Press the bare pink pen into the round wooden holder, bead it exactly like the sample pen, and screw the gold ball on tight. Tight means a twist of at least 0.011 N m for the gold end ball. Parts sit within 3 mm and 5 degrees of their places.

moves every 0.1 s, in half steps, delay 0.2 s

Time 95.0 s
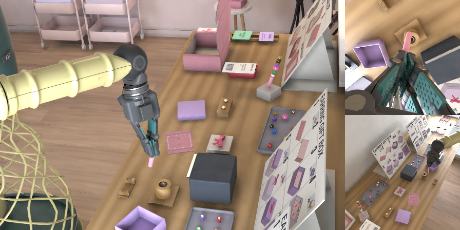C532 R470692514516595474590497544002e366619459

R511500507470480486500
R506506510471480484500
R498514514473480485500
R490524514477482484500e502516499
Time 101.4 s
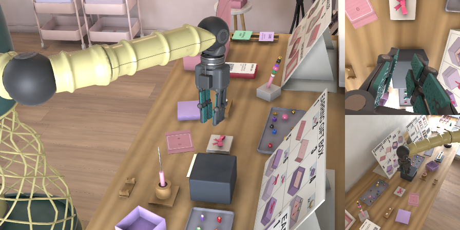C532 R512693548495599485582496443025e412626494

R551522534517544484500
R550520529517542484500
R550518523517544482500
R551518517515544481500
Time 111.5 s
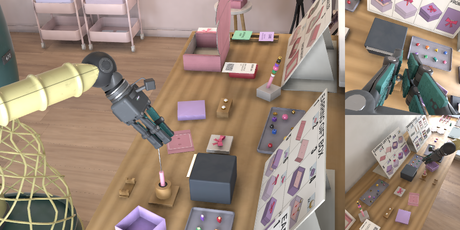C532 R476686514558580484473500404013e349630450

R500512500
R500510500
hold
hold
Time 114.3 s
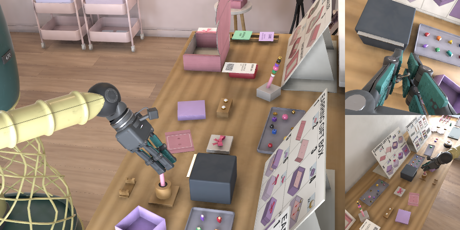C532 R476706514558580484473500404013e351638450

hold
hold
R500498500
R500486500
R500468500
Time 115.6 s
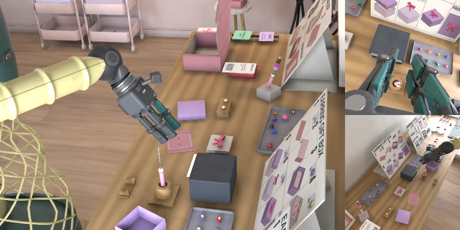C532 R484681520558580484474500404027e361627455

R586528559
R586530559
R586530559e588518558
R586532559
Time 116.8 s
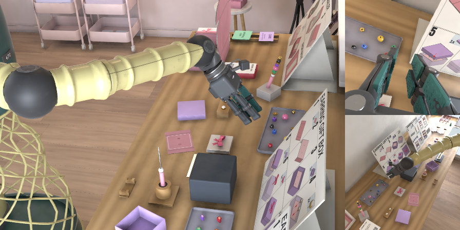C532 R540699556557581484473500404027e413633495

R585536557e552540594
R583542554
R578546551
R571552547
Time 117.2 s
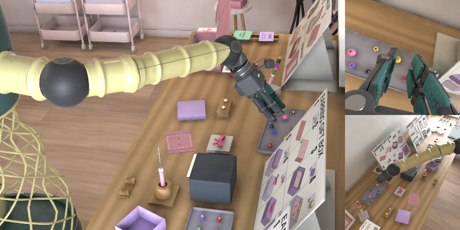C532 R562708570557581484473500404027e429643522

R556550539
R539538526
R520522511
R506508501
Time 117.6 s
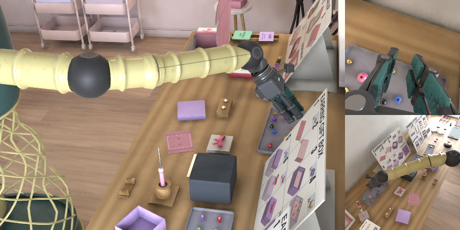C532 R575718579557581484473500404027e435650539

hold
R500500498500500498500
R500500500500500498496
R500508500
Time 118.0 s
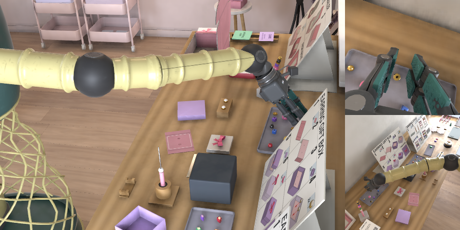C532 R578720580557580484473500404027e436652543

R500522498
R500530498
R500528500
R500516500
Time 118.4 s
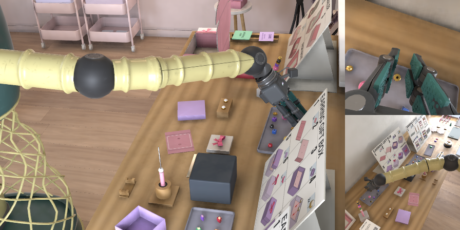C532 R578723580558580484473500404023e436653543

R498508501
hold
R500502500
R500500500500500500487
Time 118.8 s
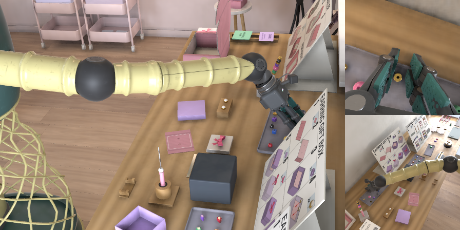C532 R578727580558580484473500404023e436656544

hold
hold
hold
hold
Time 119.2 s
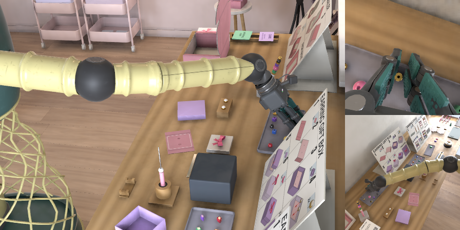C532 R578727580558580484473500404014e436656544

R500500500500500500495
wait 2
R500478500
R498454500
R489428493
R475418483
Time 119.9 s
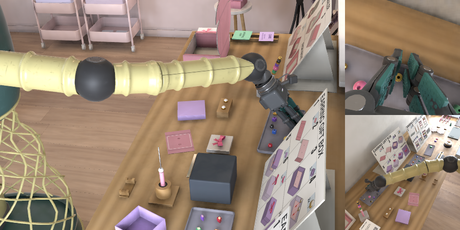C532 R578726580558580484473500404014e436655544

R453426467
R433444454
R423460445
R417470444e451478394
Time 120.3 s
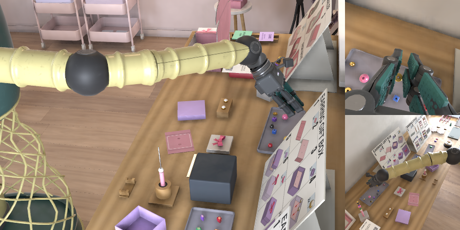C532 R572710576559579484473500404014e433644532

R415476443
R415474443
R415474443
R415474443
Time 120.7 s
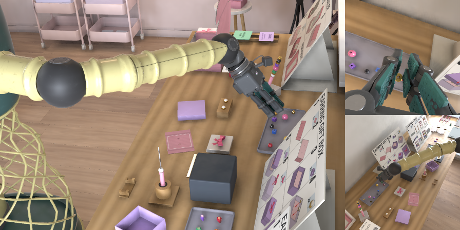C532 R552701563559579484473500404014e419636503

R416474441
R416474441
R415474443
R417472444e427486432
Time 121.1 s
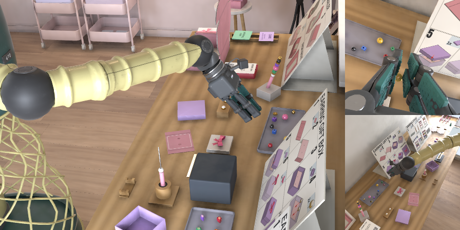C532 R533695550559579484473501404014e404631485

R417474444e426494436
R415474443
R415476443
R415478443
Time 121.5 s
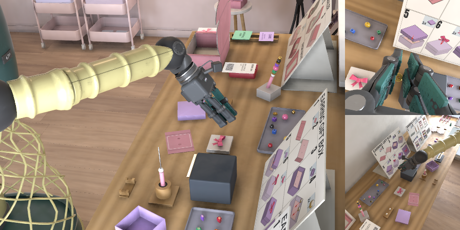C532 R517690539559579484473500404014e391629473

R413482443
R414486441
R417494444
R424500450e415512462
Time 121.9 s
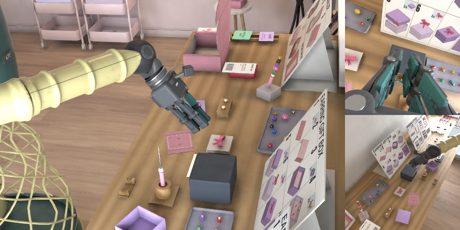C532 R495685525559579484474501404014e367627458

R442504460e435516473
R461504474
R481502487
hold
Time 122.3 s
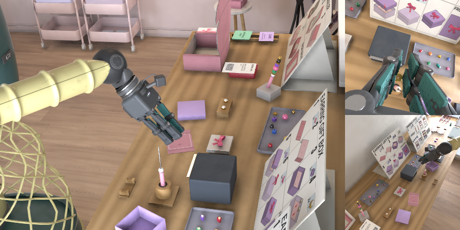C532 R482684516559579484474501404014e354630452

hold
hold
R498500501
R493502502
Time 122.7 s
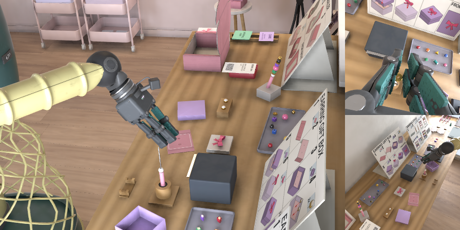C532 R479685514558580484473500404014e351630451

R489502501
R487502501
R489502501
R491504502
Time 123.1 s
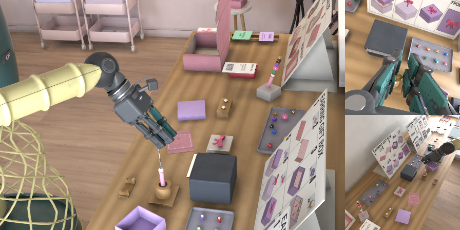C532 R477685514558580484473500404014e349630450

R495508503
R499510504
R500510502
R500508500
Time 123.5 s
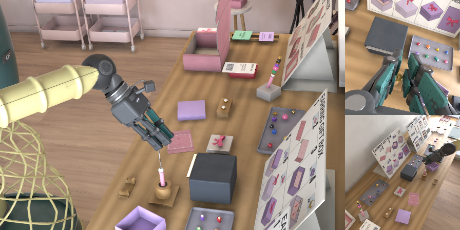C532 R476687514558580484473500404014e349631450

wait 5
R500498502
hold
hold
R500514502
R500532502
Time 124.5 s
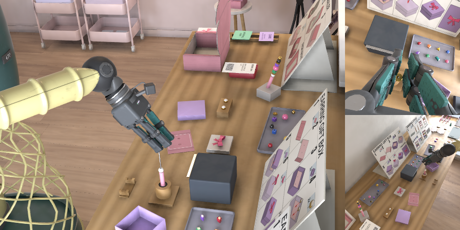C532 R476688514558580484473500404014e349631450

R500542502
R500544502
R500544502
R500540502
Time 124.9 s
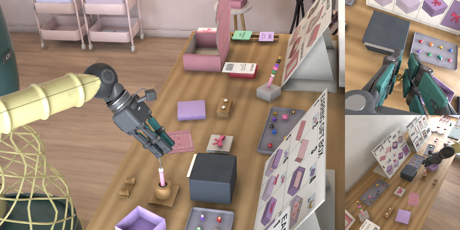C532 R476694514558580484473500404014e349633450

R500530500
R500518502
R500508502
hold
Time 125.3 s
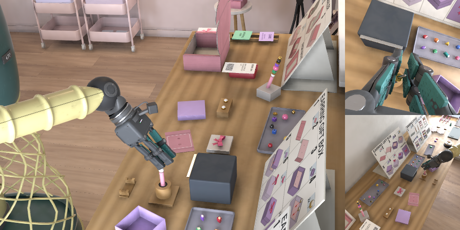C532 R476703514558580484473500404014e351635450

hold
R500502500500500500514
R500502500500500500509
hold
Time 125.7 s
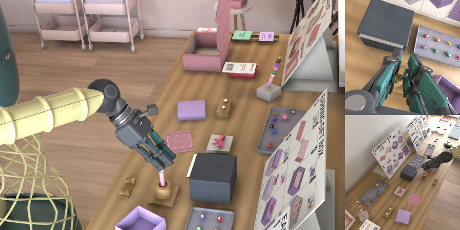C532 R476703514558580484473500404014e351636450

hold
R500486502e498502500
R500466502e494494499
R500440502e492486498
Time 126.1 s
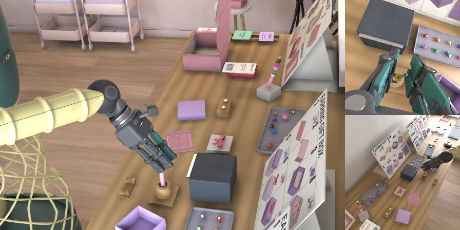C532 R476703514558580484473500404023e350636450

R500416502
R513414507500498502500
R539428518500492502500
R566456531500486500500
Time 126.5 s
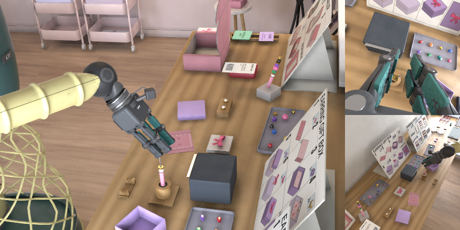C532 R476689515558580484474501404023e349633450

R585492540500482500500
R592518544498480500500
R592530544498482500500e581508537
R588534545500484498500e577514538
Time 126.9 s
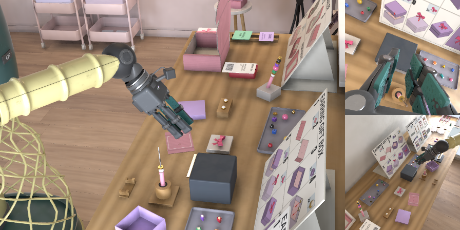C532 R492682522559580491485500401023e360627455

R588536545500484498500e574518540
R588540543500482498500
R588540543500482498500
R588540543500482498500
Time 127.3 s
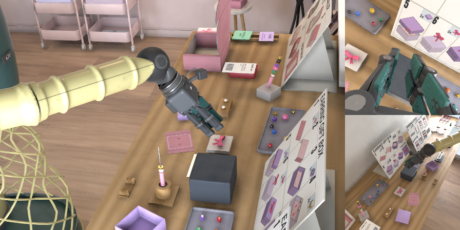C532 R511690531560580499498500400023e378630463

R588538543500482498500
R586542543500482498500
R586542543499484498500e566534558
R586544543499484498500
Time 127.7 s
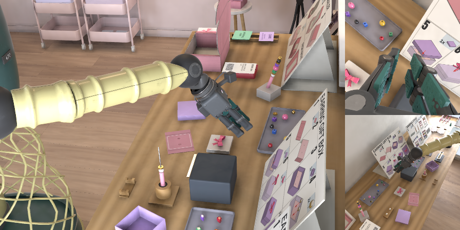C532 R534699542559580508513501401023e398635478

R584548542500482498500
R579550539500482498500
R574556535500484498500
R559552527499488498500
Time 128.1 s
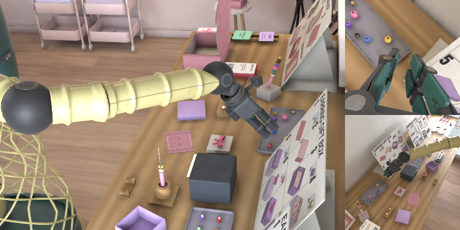C532 R552710551558580516526501404023e412643493

R541542519499492498500
R522524510
R507510504
R500502500500500500500
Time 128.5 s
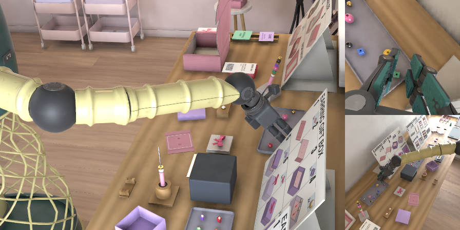C532 R562718555557580520533500406023e418650502

hold
hold
R500516502498500500503
R500528502498500500503
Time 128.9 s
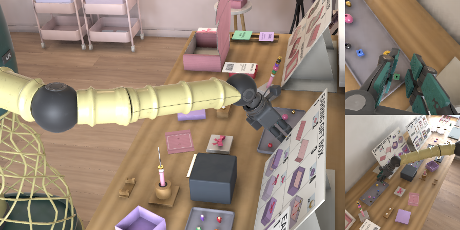C532 R562719555557580520533500406023e419651504

R500530502500500500496
R500522502
R498512501
R500506500
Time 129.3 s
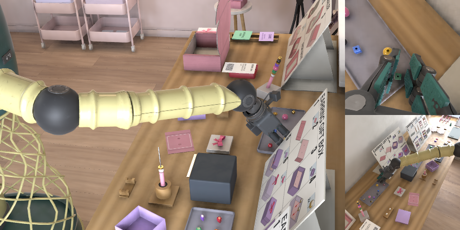C532 R562724555557580520533500406020e420653504

R500502500
hold
R500498500500500500488
hold
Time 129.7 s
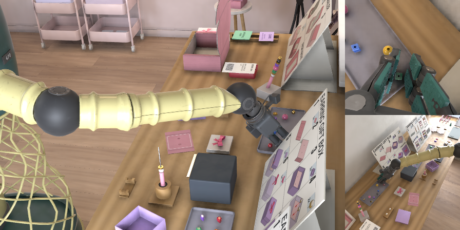C532 R562726555557580520533500406020e420654505

R500500502
hold
hold
R500500500500500500495
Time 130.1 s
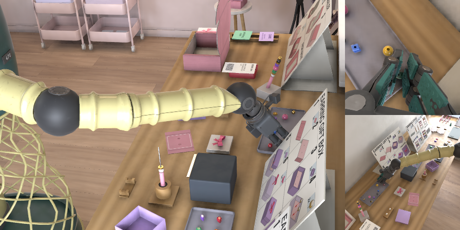C532 R562726555557580520533500406012e420654505

hold
hold
hold
R500480500
R498456500
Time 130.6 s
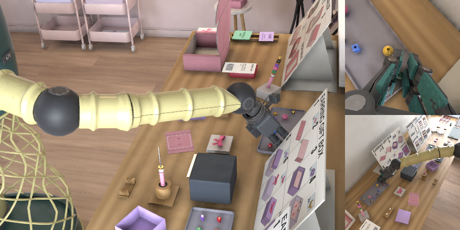C532 R562726555557580520533500406012e420654505

R488428497
R476416490500502500500e480458466
R453422475500510500500e463452443
R432438466500518500500e447450431
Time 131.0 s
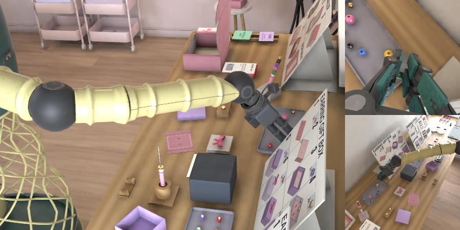C532 R561714555557580519533500406012e418649502

R420454459500522502500
R416458458501522502500
R411468459501520502500
R412464457500520500500
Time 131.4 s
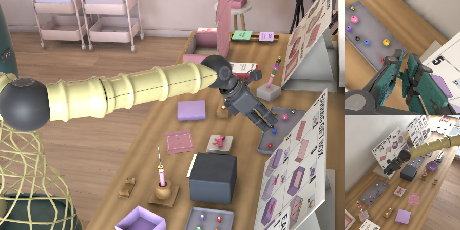C532 R545701547560580511519499402012e408638488

R410466456500522502500
R412466457501522502500
R414464457500522502500e434484452
R412466457500520502500e431490454
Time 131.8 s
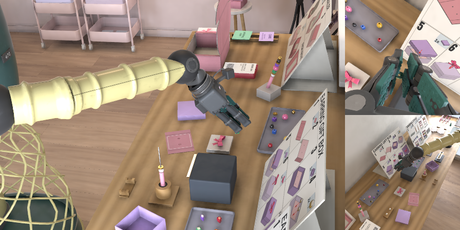C532 R526693538561579502503500400012e393631474

R412468457500520502500
R412468455500520502500
R410474456500520502500
R408480456501520502500
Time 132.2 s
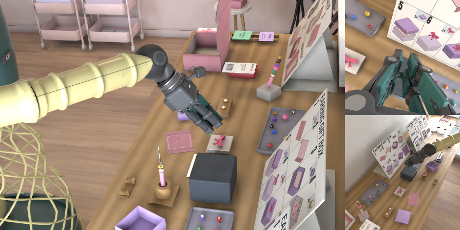C532 R506686528560579492488500401012e377628464

R410490456501516502500
R417498460500510502500
R438502470500506502500e444516477
R457506481500504502500e459514483
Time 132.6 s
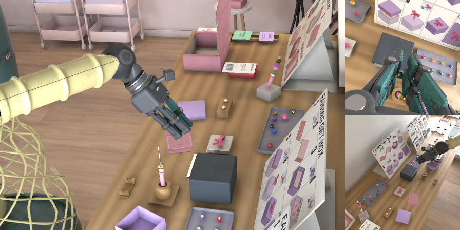C532 R484682517559579485475500403012e356627453

R480506491
hold
R500500500
hold
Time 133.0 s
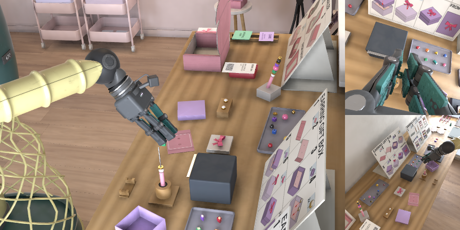C532 R479683515558580484473500404012e351629451

hold
hold
R498500501
R493500502
R489500501
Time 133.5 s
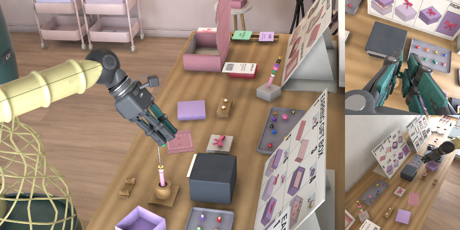C532 R478683514558580484473500404012e351628451

R487502503
R489502503
R491502504
R493506502
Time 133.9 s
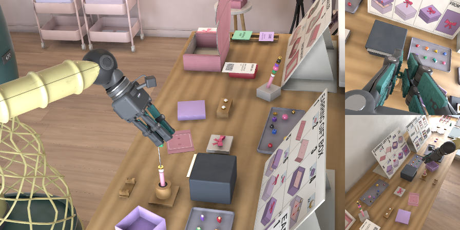C532 R476683514558580484473500404012e349629451

R496510501
R498510500
R500508500
R500506502
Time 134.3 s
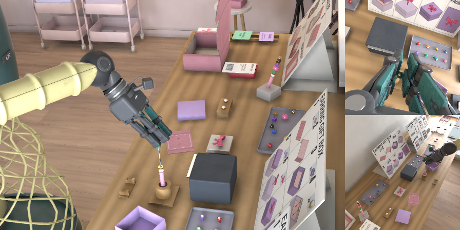C532 R475685515558580484473500404012e348629450

hold
hold
hold
R500512500
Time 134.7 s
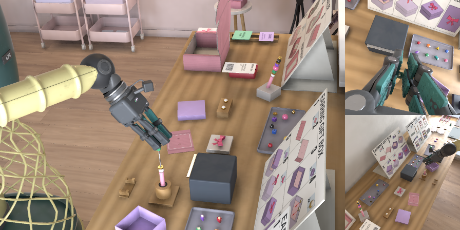C532 R475686515558580484473500404012e348630450

R500528500
R500540502
R500542502
R500542502
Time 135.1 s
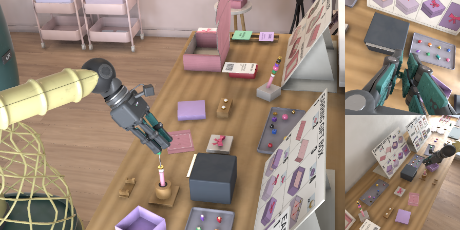C532 R475692515558580484473500404012e349631450

R500536500
R500526500
R500516502
R500508502
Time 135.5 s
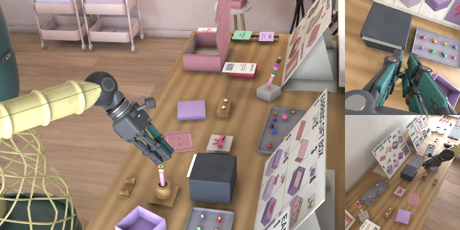C532 R475700515558580484473500404012e350634450

hold
hold
R500500500500500500514
R500500500500500500508
